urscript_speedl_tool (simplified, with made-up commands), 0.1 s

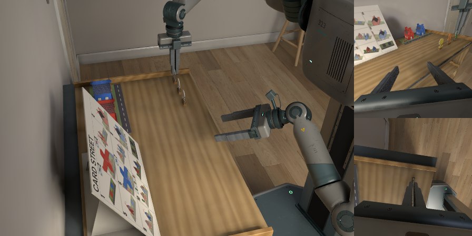R -10 839 1393, 0 100 0, 97 0 23, 5. L 154 838 1015, -87 42 26, 29 0 96, 100. Base. Camera 908, 0 62 79, 100 0 0

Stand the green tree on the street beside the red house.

right: speedl(in_tool([0.000, 0.000, 0.000, 0.00, 0.00, 0.00]), a=5)
right: rq_move(255)
left: speedl(in_tool([0.000, 0.000, 0.000, 0.00, 0.00, 0.00]), a=5)
left: rq_move(57)
set_base([0.000, 0.000, 0.00])
